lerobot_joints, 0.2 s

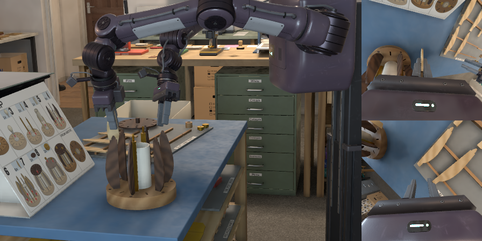R joints 104 65 -117 118 -48 5 -53, 462 -171 113, 20 42 -89, 30 -89 -35, 30. L joints 107 6 -130 48 -62 56 -60, 625 73 177, -14 -29 -95, -31 -89 32, 4. Torso joints 773. Base. Camera 668 1697 574, -14 -96 -24, -99 15 -4
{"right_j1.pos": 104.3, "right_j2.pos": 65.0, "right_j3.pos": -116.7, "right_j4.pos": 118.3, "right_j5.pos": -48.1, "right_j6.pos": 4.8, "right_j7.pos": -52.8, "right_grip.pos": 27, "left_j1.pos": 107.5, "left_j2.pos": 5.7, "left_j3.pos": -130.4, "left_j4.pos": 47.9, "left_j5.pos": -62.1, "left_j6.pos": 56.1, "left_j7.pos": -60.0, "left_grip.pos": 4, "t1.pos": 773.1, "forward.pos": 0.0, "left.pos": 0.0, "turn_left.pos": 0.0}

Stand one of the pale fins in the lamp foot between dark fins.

{"right_j1.pos": 103.5, "right_j2.pos": 58.8, "right_j3.pos": -115.3, "right_j4.pos": 117.2, "right_j5.pos": -55.8, "right_j6.pos": 0.0, "right_j7.pos": -33.0, "right_grip.pos": 27, "left_j1.pos": 108.0, "left_j2.pos": 1.5, "left_j3.pos": -139.9, "left_j4.pos": 43.3, "left_j5.pos": -61.2, "left_j6.pos": 54.7, "left_j7.pos": -63.2, "left_grip.pos": 0, "t1.pos": 773.1, "forward.pos": 0.0, "left.pos": 0.0, "turn_left.pos": 0.0}
